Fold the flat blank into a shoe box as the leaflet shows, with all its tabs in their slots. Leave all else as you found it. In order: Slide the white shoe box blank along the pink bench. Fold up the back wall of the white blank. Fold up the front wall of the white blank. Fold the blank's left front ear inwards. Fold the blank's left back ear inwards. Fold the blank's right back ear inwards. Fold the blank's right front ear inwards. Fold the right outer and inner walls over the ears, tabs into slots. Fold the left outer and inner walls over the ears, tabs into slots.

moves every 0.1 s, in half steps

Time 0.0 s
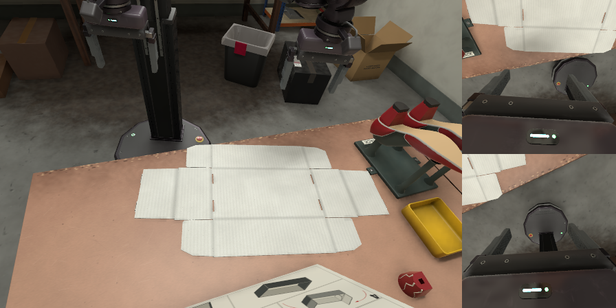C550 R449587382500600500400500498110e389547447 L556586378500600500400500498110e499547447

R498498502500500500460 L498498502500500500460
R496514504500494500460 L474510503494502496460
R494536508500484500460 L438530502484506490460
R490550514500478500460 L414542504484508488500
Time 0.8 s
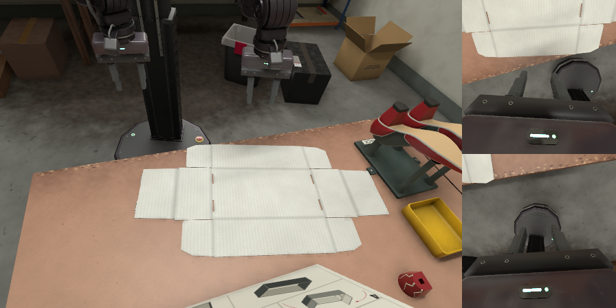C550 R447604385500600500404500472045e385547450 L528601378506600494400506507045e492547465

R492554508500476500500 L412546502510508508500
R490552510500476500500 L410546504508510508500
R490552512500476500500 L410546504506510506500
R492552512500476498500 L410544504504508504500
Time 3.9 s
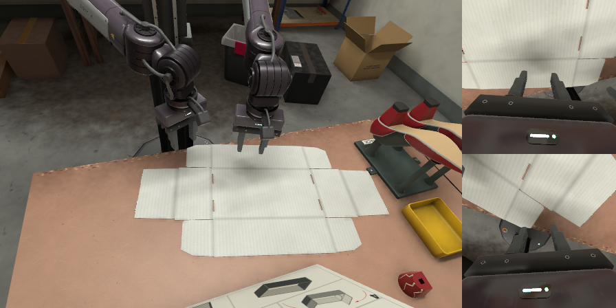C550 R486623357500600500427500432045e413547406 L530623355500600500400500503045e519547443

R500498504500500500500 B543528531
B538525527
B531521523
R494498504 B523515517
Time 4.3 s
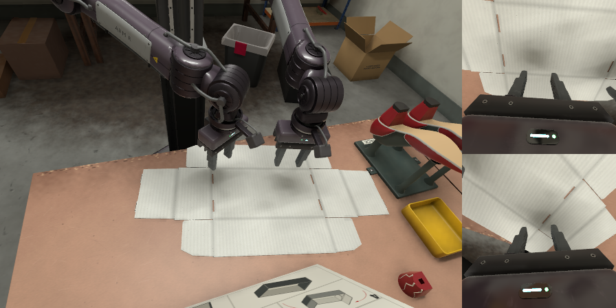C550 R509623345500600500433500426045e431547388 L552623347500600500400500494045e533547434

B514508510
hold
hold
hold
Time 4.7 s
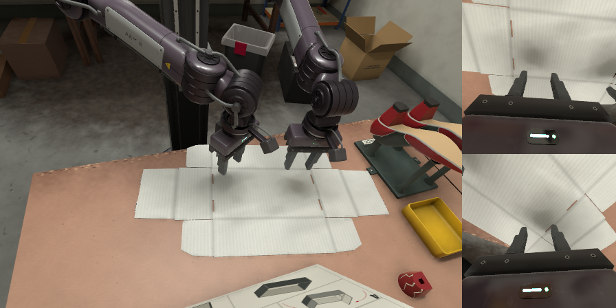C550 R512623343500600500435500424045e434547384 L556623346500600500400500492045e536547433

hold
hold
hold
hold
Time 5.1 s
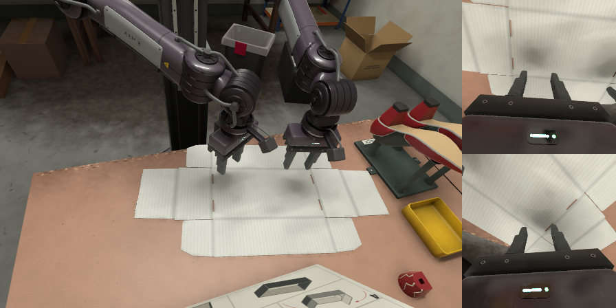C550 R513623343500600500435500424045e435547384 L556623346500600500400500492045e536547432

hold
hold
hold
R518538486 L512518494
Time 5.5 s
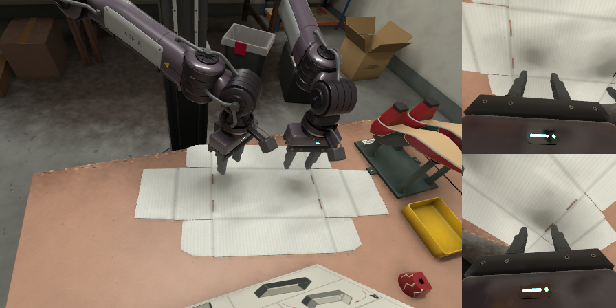C550 R513623343500600500435500424045e435547384 L556623346500600500400500492045e536547432

R535576475 L526540487
R527568481 L530548483
R510542494 L528546487
R498524502 L514538496
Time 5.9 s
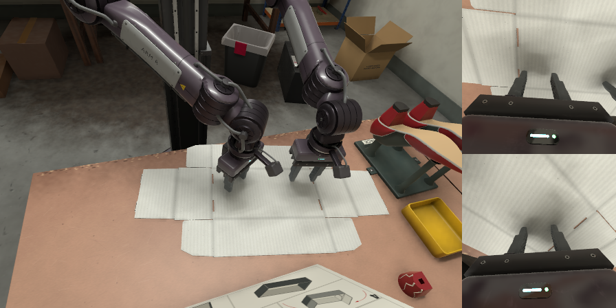C550 R518636339500600500435500424045e444545377 L562631343500600500400500492045e538548425

R496514504 L500530502
R498512502 L496522502
R498512502 L498516500
R498514502 L502514500
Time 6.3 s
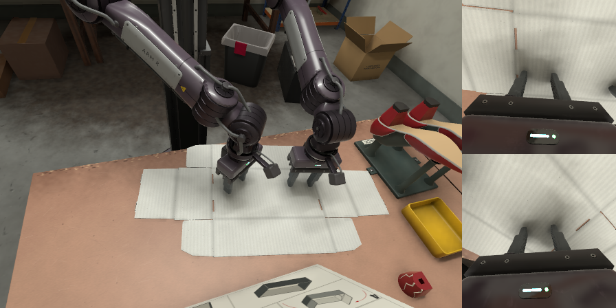C550 R518638339500600500434500424045e445545377 L562638343500600500400500493045e539548423

R494514502 L498512500
R474514503502496500500 L478514507500496500500
R452514507502492502500 L456514515500492500500
R434514508500492502500 L437514522502492500500
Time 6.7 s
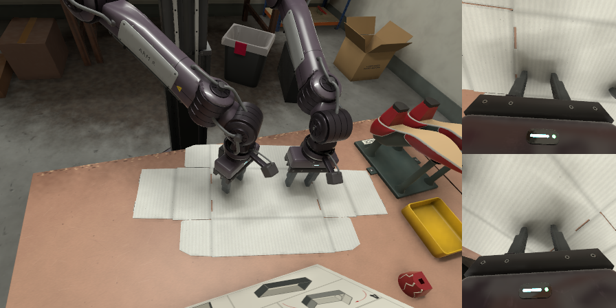C550 R516638339501600500436500423044e442546377 L561638343500600499400500490044e538548424

R426514510502492502500 L429514526502492500500
R426514510502492502500 L427514530502492500500
R430514510502492502500 L431514528500492500500
R432514510502492502500 L433514528502492500500
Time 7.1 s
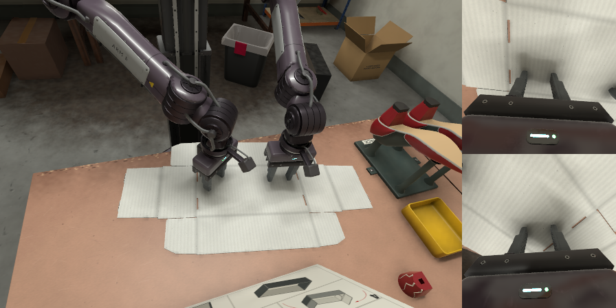C550 R503638341501600499442500419045e430547381 L547638347500600499401500484044e534547429

R432514508502492502500 L433514528502492500500
R432514508502492504500 L433514528502492500500
R430514508502492504500 L433514528502492500500
R430514510502492502500 L431514528502492500500
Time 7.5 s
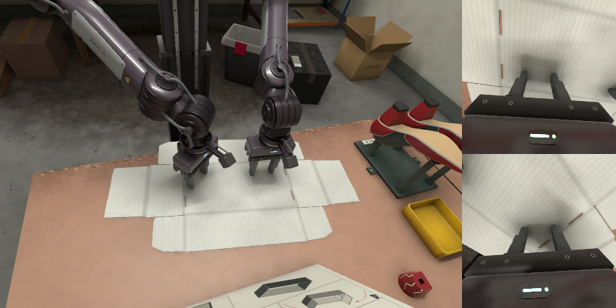C550 R491638341501600499447500415045e421547385 L535638351500600499403500477044e532547433

R432514510502492502500 L431514528502492500500
R430514510502492502500 L433514526502492500500
R432514508502490502500 L433514528502492500500
R434514508502490502500 L433514526502492500500
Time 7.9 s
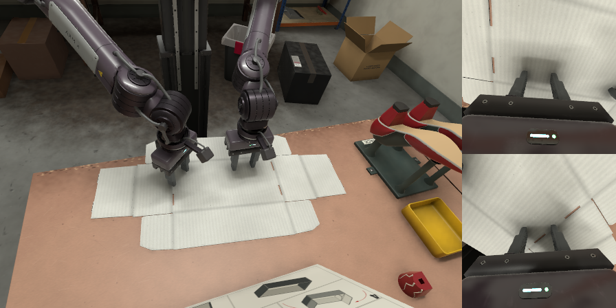C550 R480638343501600499453500412044e412545388 L522638355500600499404500471045e529546436

R438514508502494502500 L437514526504492500500
R454514507502496502500 L457514519
R474512505502498504460 L480514511502498500500
R484496504502500504460
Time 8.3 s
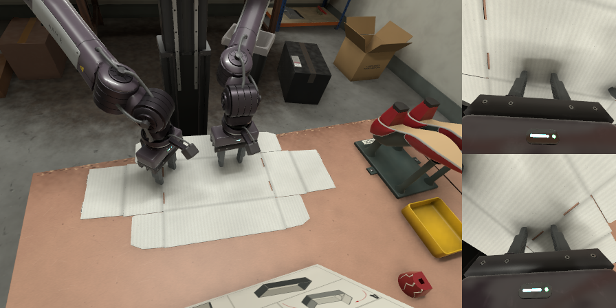C550 R473638343501600499456500410045e407544389 L515638357500600499405500468044e527546437

R492478500502498502460
R521472473500486500500
R547480447500474500470
R558484436500468502500
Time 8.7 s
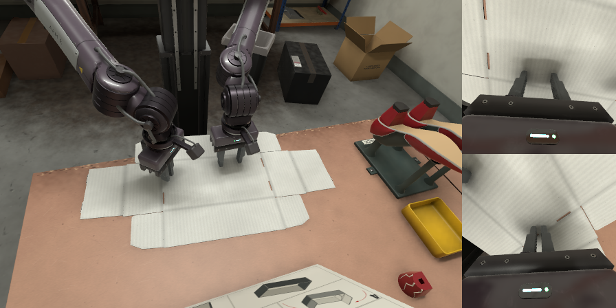C550 R476634338501600500465500406001e412545386 L514638357501600499405500468044e527546437

R560486434500466502500
R558486434500466500500
R558484436500468498500
R558484438500468500500
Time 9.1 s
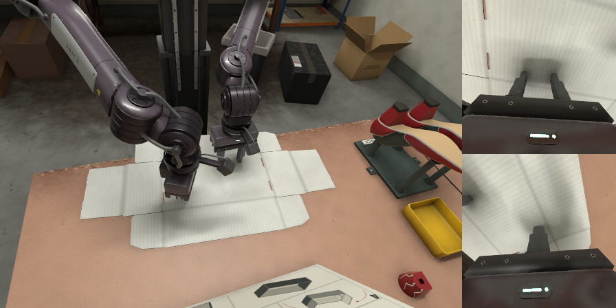C550 R490631323500600500490500400000e425545372 L514638357500600500405500468044e527546437

R558486436500468500500
R558486436500468500500
R558486436500468500500
R558486436498468498500
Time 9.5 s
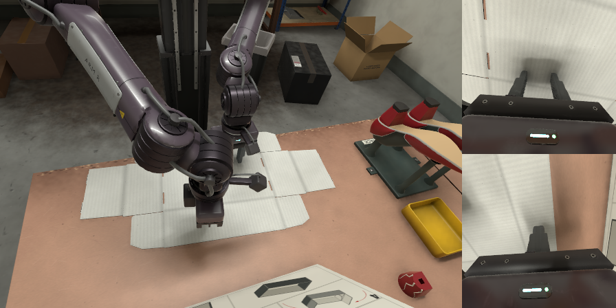C550 R503628308500600501516501401000e440539357 L514638357500600500405500468044e527546437

R552486439498470498500
R529490465500482500500
R508496490500494500500
hold
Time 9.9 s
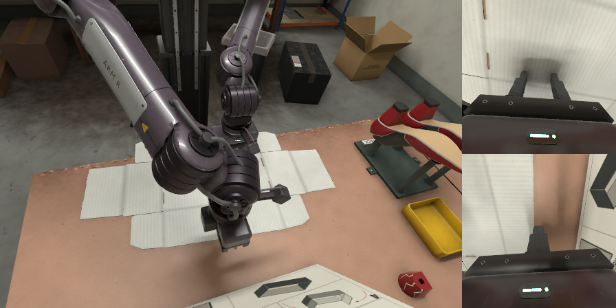C550 R510626300500600500530500405000e450532348 L514638357500600500405500468044e527546437

hold
hold
hold
hold
R498502502
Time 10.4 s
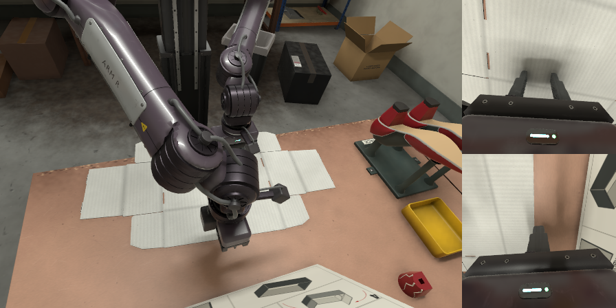C550 R510627300500600500530500405000e450532349 L514638357500600500405500468044e527546437

hold
hold
hold
R476516493500506500500 L500496504500504500500
R452534487500510500500 L508482498500508500500
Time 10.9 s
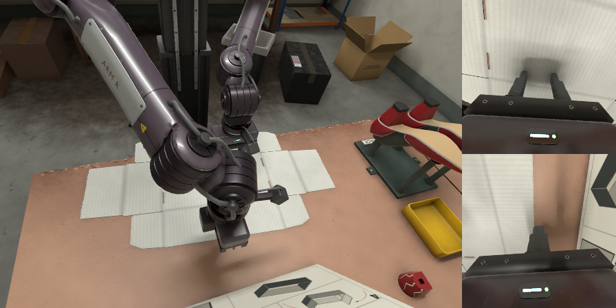C550 R508628299500600500528500404000e450532348 L515638358500600500405500469045e528546437

R440540484500512500500 L530480489500514500500
R446538487498512500500 L548494487500518500500
R468534495498508500500 L536512493500512500500
R488526502 L514524500
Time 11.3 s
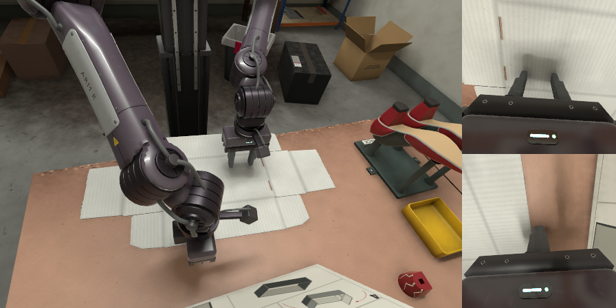C550 R498636296500600500521500402000e447533348 L522636355500600500402500479045e531546437

R498512506 L502522502
R498504510 L500516502500500500500
R498502516 L500518502
R498500518
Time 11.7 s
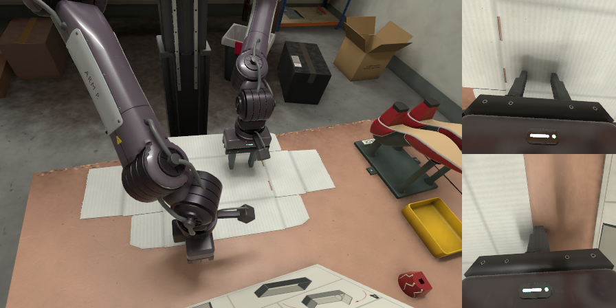C550 R497639297500600499521499402000e447533348 L522638355500600500402500479045e530546436

R498500512
R498502512
hold
hold
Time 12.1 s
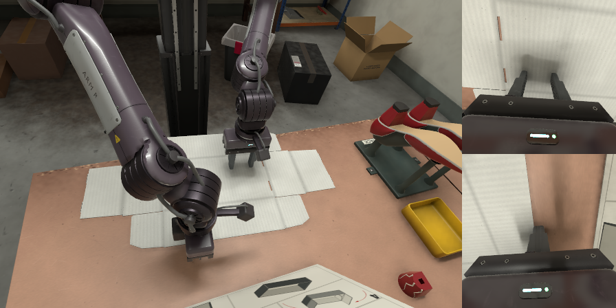C550 R497639298500600498520498402000e445534349 L522638355500600500402500479045e530546436

R500494512
R498486514
R500476516
R497468520
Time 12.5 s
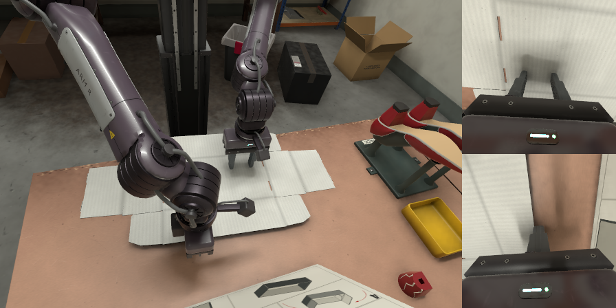C550 R497634299500600498520498402000e442535350 L522638355500600500402500480045e530546436

R497462524
R497460530
R495460538
R493464538
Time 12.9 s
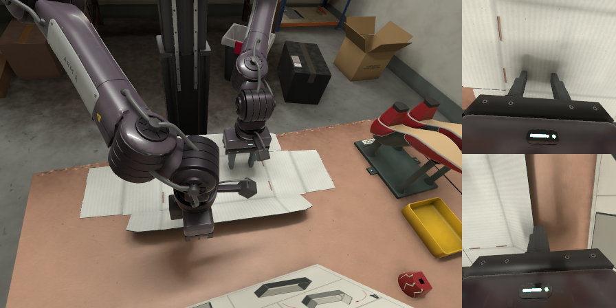C550 R496625303500600498520498402000e436539355 L522638355500600500402500480045e530546436

R492478508
R493496474
R491530454
R491560454502500500500
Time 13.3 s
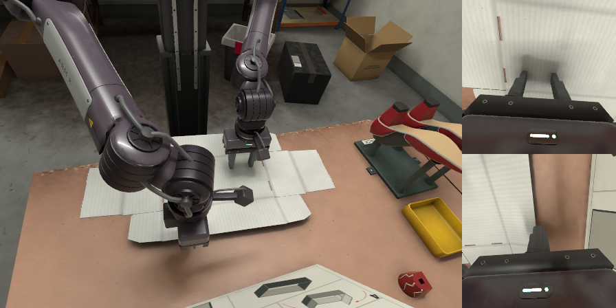C550 R494628298500600500521500402000e437537352 L522638355500600500402500480045e530546436

R485566472
R484554492
R488528510
R494498518
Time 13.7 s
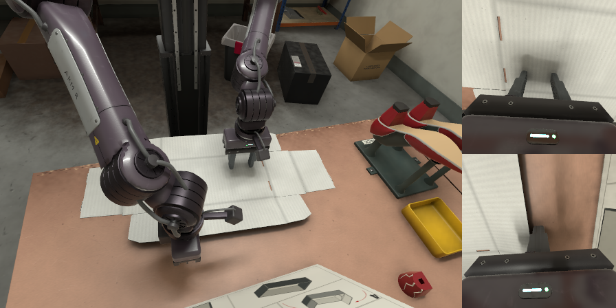C550 R491637297500600500521500402000e442534348 L522638355500600500402500480045e530546436

R493468524
R495444526
R493444536
R491452542500502500500
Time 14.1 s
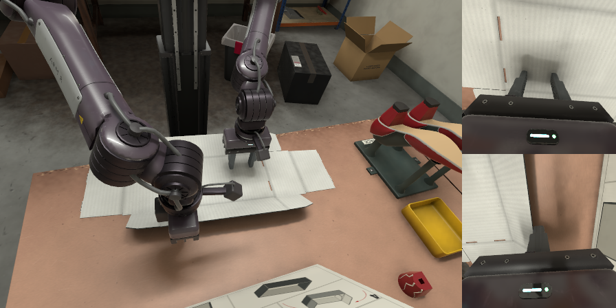C550 R490626303500600499520499402000e433539355 L522638355500600500402500480045e530546436

R489464550502516500500
R489476554502532500500
R488490558502538500500
R488504562502538500500
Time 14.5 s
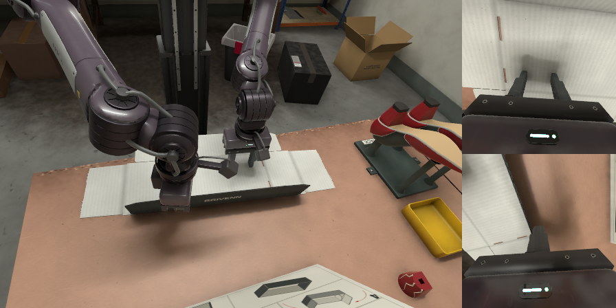C550 R487621315500600499497499400000e427544367 L522638355500600500402500480045e530546436

R488508558502540500500
R491508550500540500500
R493514544500538500500
R495522540502538500500
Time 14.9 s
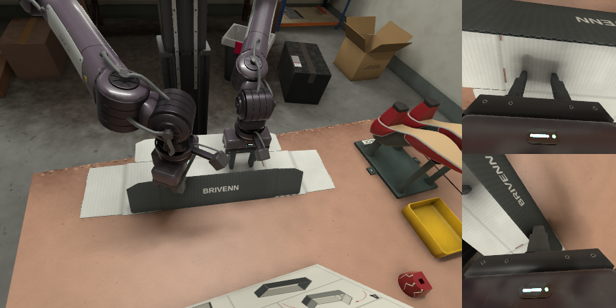C550 R485623325500600499468499405000e423546378 L522638355500600500402500480045e530546436

R495530538502540500500
R497532532500536500500
R500520518500522500500
R502508508
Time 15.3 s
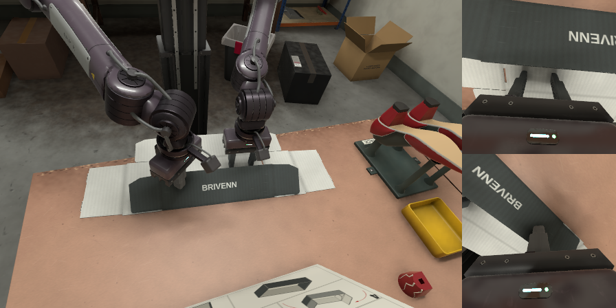C550 R484628330500600499449499414000e420546382 L522638355500600500402500480045e530546436

hold
R502504504
hold
hold
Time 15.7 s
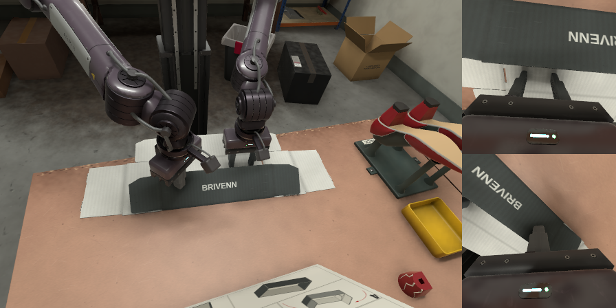C550 R484628330500600499449499414000e420546382 L522638355500600500402500480045e530546436

R504492494500508498500
R506482484500516498500
R507476480500520500500
R507474476498520500500
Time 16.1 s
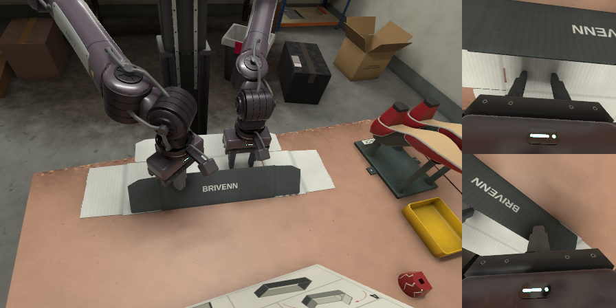C550 R484624327500600499440499420000e422547384 L522638355500600500402500480045e530546436

R509470464494526498500
R511466450492534498500
R514468444492536496500
R511472446492536496500 L500514502500500500460
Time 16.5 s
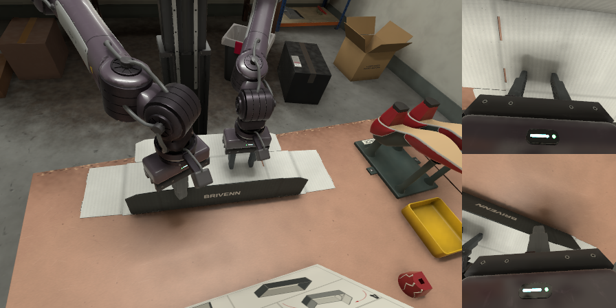C550 R487617316502600493421497439000e425547382 L522638355500600500402500480045e530546436

R505474470492538496500 L500496502500500500460
R500476504492536494540 L500478506498500500460
R499498548496530496540 L499470532490500498460
R498524576500526498540 L496474562482500496473
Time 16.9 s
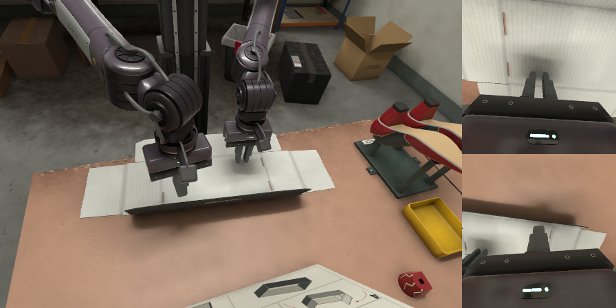C550 R487615319502599489408498461003e422547386 L522634359501600496402500480006e532545441

R500542574504524498540 L496484574478500495500
R501554554510522500535 L496490572478500495500
R509572532514520502500 L496496566480500495500
R514582518516518502500 L496500564480500495500
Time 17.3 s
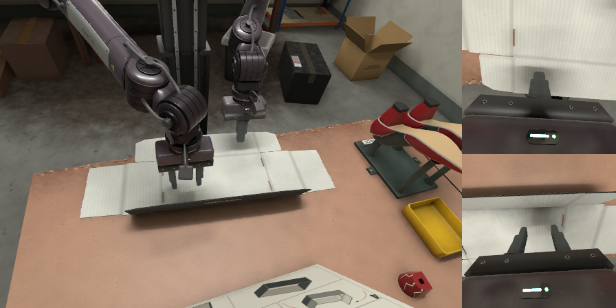C550 R488626330500600495403499475045e422547389 L521632373504598482402500480000e535538461

R508566508510512500500 L496504564478500495500e506456568
R502542504 L494510566478500495500e504456558
R498526502500500500500 L490520568478500495500
R498520502 L486526562478502495500
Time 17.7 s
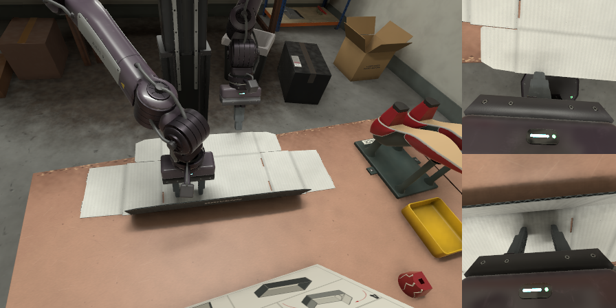C550 R489638331500600500402500481045e428547386 L520635389508593464402500480000e536528474

R500516502 L491516536486502498500
R500514500
R500516500
hold
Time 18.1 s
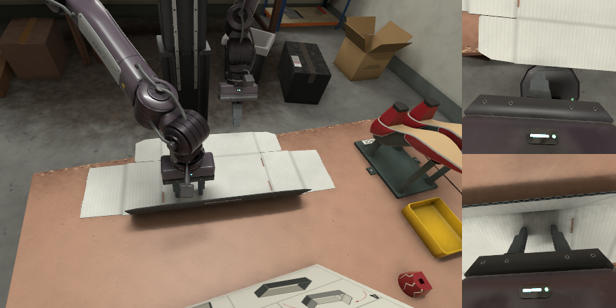C550 R489638331500600500402500481045e428547385 L519636392508591460402500481000e537526476

L500502498
hold
L502502496
L506518488500498500500
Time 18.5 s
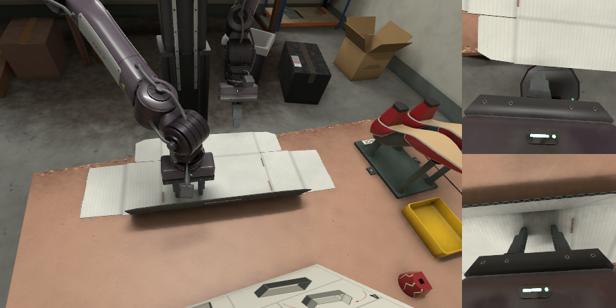C550 R489638331500600500402500481045e428547385 L519637392508591460402500481000e537527475

L509536478
L507534478
L504516482
L502486486
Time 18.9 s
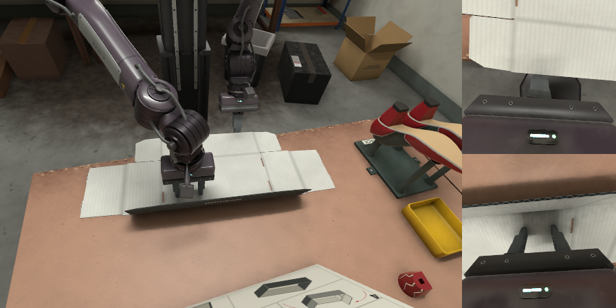C550 R489638331500600500402500481045e428547385 L521643388508591460402500480000e536531471

L502458488
L505440476
L507434462
L507436446
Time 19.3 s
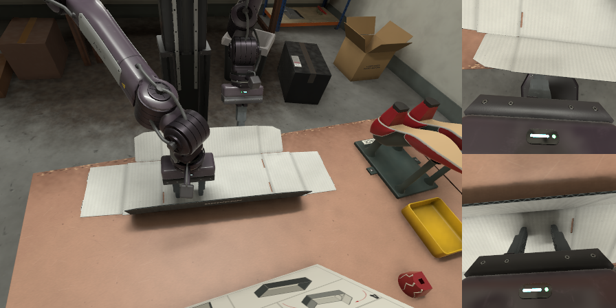C550 R489638330500600499402500481045e428547385 L522630383508592461402500480000e537528474

L510446436
L512460432
L512476434
L514490436
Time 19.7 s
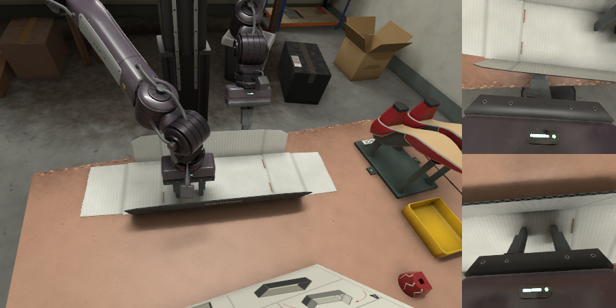C550 R489638330500600500402500481045e428547385 L524623370508591460402500480000e537532470

L514500436
L512512440
L511522446
L509528454
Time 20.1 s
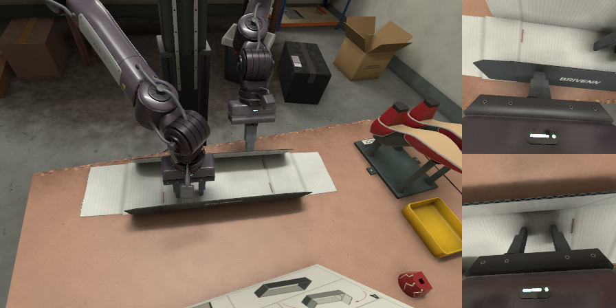C550 R489638330500600500402500481045e428547385 L526625359508591460402500480000e535538460

L507532464
L505522480
L502508494
hold
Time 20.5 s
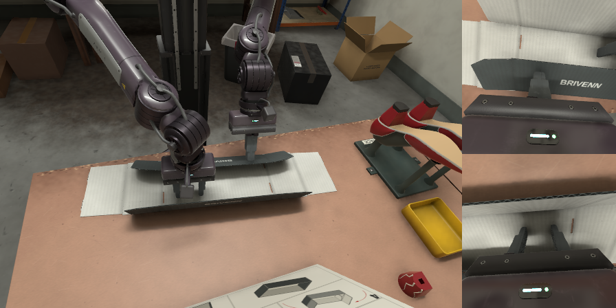C550 R489638330500600500402500481045e428547385 L527629354508591460402500480000e535540455

hold
hold
hold
hold
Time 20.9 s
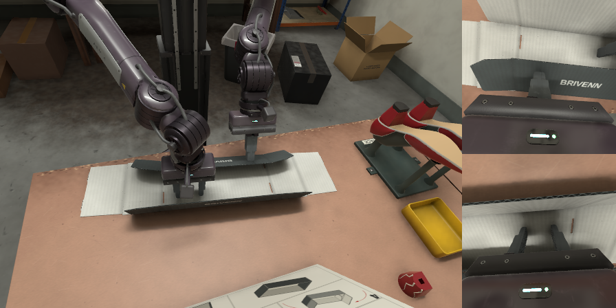C550 R489638330500600500402500481045e428547385 L527630354508591460402500480000e535540455

hold
L500482514500502500500
L499464532500504500500
L495466550
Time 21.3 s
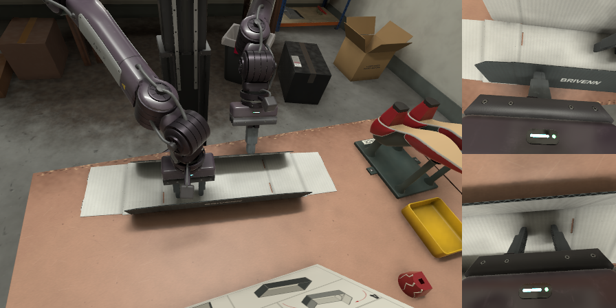C550 R489638330500600500402500481045e428547385 L527625359507591460402500482000e536538459

L490476560
L488492564
L492506560502500500500
L523522549504500500500
